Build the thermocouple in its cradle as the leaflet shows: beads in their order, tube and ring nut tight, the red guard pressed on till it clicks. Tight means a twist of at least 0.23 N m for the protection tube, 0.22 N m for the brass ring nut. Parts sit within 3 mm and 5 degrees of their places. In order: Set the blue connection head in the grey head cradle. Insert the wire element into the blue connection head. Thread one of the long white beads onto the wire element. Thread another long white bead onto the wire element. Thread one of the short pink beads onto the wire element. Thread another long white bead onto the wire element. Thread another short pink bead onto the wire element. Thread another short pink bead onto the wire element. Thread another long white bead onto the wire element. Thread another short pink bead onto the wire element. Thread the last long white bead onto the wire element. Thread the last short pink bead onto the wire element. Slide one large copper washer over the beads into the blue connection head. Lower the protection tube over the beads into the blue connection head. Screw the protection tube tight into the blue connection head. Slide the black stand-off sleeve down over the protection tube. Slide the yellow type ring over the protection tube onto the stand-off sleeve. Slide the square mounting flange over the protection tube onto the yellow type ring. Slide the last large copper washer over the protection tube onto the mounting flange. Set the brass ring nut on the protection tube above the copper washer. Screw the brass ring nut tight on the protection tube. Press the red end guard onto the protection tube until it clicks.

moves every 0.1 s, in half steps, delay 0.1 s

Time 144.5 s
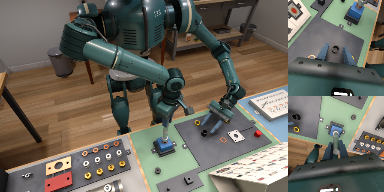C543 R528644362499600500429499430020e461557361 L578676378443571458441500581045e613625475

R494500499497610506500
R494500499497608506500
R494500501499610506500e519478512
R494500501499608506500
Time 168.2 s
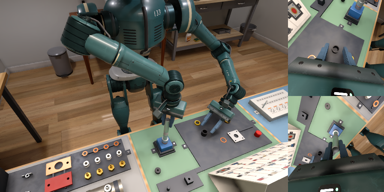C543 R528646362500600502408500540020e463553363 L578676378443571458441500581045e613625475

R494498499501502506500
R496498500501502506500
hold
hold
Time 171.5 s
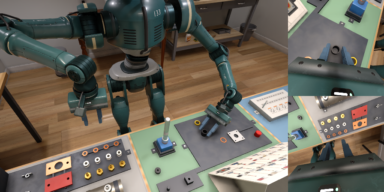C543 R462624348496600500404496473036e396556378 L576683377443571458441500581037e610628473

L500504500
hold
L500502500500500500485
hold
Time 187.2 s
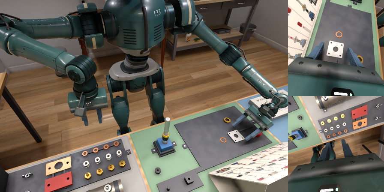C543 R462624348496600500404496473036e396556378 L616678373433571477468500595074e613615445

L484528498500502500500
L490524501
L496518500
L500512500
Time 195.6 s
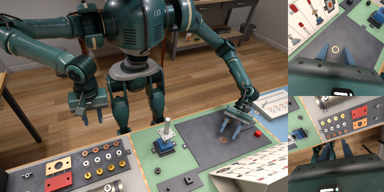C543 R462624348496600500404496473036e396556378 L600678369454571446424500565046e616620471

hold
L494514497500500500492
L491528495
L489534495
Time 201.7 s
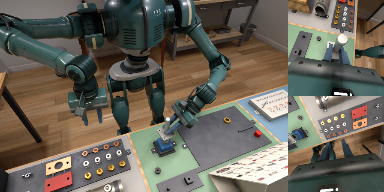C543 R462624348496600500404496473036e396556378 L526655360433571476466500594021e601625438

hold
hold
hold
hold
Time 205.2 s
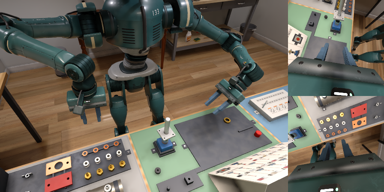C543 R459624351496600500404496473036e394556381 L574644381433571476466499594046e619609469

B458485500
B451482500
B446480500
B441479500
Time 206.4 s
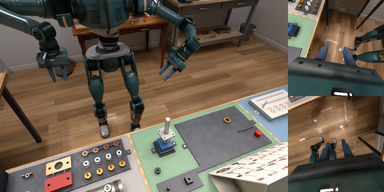C543 R410624411496600500404496473036e345556440 L525644441433571476466499594046e570609529

B451482500
B458485500
B465488500
B472490500
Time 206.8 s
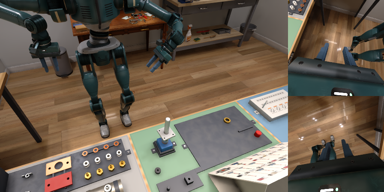C543 R395624429496600500404496473036e330556458 L510644459433571476466500594046e556609547

B480493500
B488496500
hold
hold
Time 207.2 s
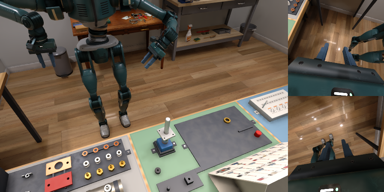C543 R389624437496600500404496473036e324556466 L504644467433571476466500594046e549609554

hold
hold
hold
L509514511
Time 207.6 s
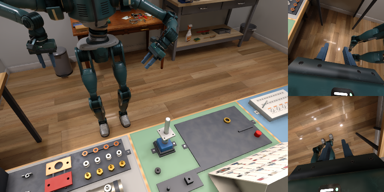C543 R389624436496600500404496473036e324556466 L504644466433571476466499594046e550609554

L520532522
L534552540
L543568551
L548576558
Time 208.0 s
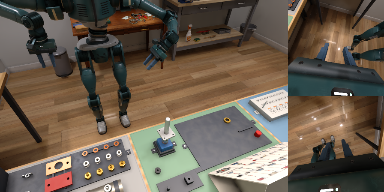C543 R389624436496600500404496473036e324556466 L508650471433571476466499594046e550609560

L550578558
L548580558
L544580559
L540582561500500498500
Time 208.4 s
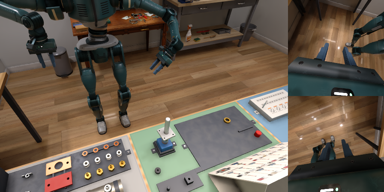C543 R389624436496600500404496473036e324556466 L518667484433570476466499594046e550609569

L533584562
L527586563
L519582561
L515572550502490498500
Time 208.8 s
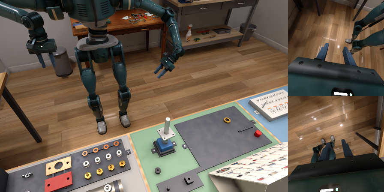C543 R389624436496600500404496473036e324556466 L526685497433570476466500594046e548611575

L510560537504478496500
L506552533506470497500
L505548531509466495500
L503548530509464495500
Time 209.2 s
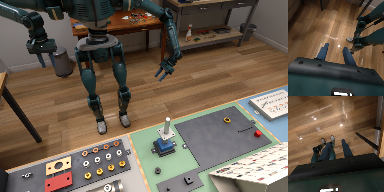C543 R389624436496600500404496473036e324556466 L528699507438572469453498588046e546613580

L503550530508464497500
L500550532508464497500
L498552534509464495500
L496554534509466495500
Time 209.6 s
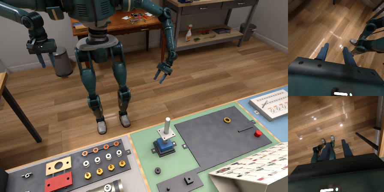C543 R389624436496600500404496473036e324556466 L528710513450576459431494572046e543613586

L492554533506466497500
L492556537506464497500
L490556539509464495500
L490556537509464495500
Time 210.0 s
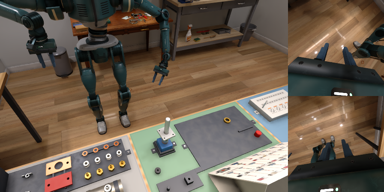C543 R389624436496600500404496473036e324556466 L527722521464580452414492551046e539617591

L490556537508464497500
L490556539508464497500
L492556539509464495500
L489556541509464495500
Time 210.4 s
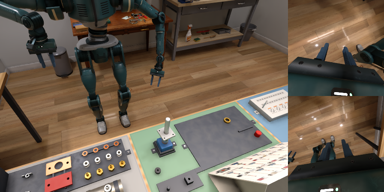C543 R389624436496600500404496473036e324556466 L525734529480584450404493525046e533622594

L492556539507466495500
L489556541506466497500
L489556541508464497500
L489556541509464495500
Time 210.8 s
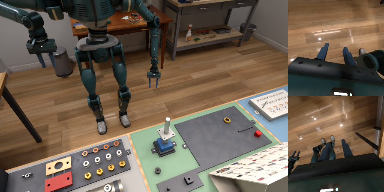C543 R389624436496600500404496473036e324556466 L522746538496587451400495499046e523630597

L492552539509466495500
L490546535506470497500
L493536527504476496500
L494524519504486498500
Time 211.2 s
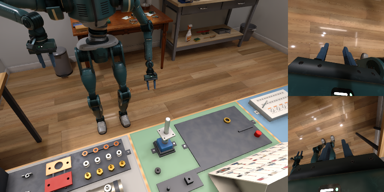C543 R389624436496600500404496473036e324556466 L520757546510590457404499474046e509638598

L499512512502492498500
L500506504
hold
hold
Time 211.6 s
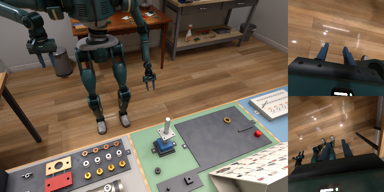C543 R389624436496600500404496473036e324556466 L520761549515590460406500466046e503641597

hold
hold
L502500498
hold
L500500498
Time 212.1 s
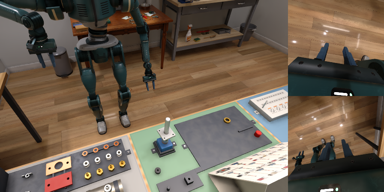C543 R389624436496600500404496473036e324556466 L520761549515590460406500466046e503641597

hold
hold
hold
L498498500
L488498497500508502500
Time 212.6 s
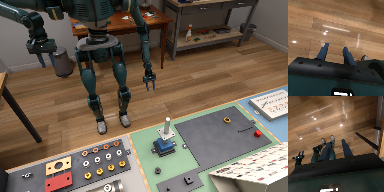C543 R389624436496600500404496473036e324556466 L520761548514590460406500466046e503641597

L469494492497522506500
L449488490493538507500
L430480492491554509500
L414472494487566511500
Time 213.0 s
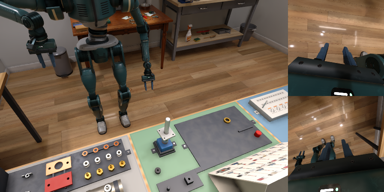C543 R389624436496600500404496473036e324556466 L513759547505590456402496482046e502640599

L409464504483574510500e479488530
L403458519481580508500e472486533
L408454534479584508500e472484533
L414452547479582508500e472484531
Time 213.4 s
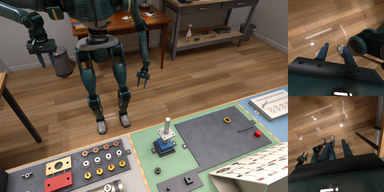C543 R389624436496600500404496473036e324556466 L494751549473583452407491536046e498638605

L427450558481578508500e474482531
L438454566483570506500e477482528
L455460563485560506500e481484522
L468466555489548507500e486488517
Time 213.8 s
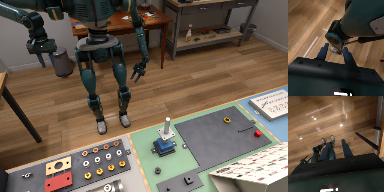C543 R389624436496600500404496473036e324556466 L478741561445575464442496582046e492634612

L479476542493534505500e491492511
L489486523496518504500e495496506
L495496508
hold
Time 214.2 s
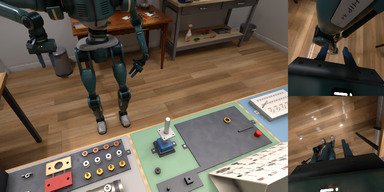C543 R389624436496600500404496473036e324556466 L474735570434571476466500594046e490632615

hold
hold
R500504500 L502504500
R500516500e500516500 L502514500e502516500
R500530500e500532500 L500530500e500532502
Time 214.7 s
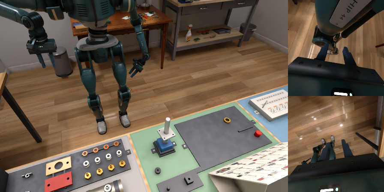C543 R389624436496600500404496473036e324556466 L473736570434571476466500594046e490632615

R500542500e500542500 L500542500e500544500
R500550500e500546498 L500552500e501548492
R500548500e500544498 L500548500e501546494
R500544500e500540500 L500544500e500544498
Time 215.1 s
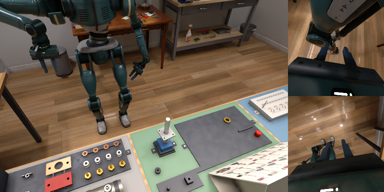C543 R389633436496600500404496473036e324564466 L474745570434571476466500594046e490640614

R500540500e500540500 L500540500e500542500
R500538500e500540500 L500538500e500540500
R500540500e500540500 L500540500e500540500
R500540500e500540500 L500540500e500540500
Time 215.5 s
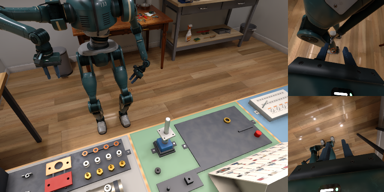C543 R389642436496600500404496473036e324573466 L474754570434571476466500594046e490649614

R500538500e500540500 L498538500e500540500
R500538500e500538500 L500536500e500538502
R500530500e500536502 L500530500e501534506
R500516500e500524502 L500516500e501522508
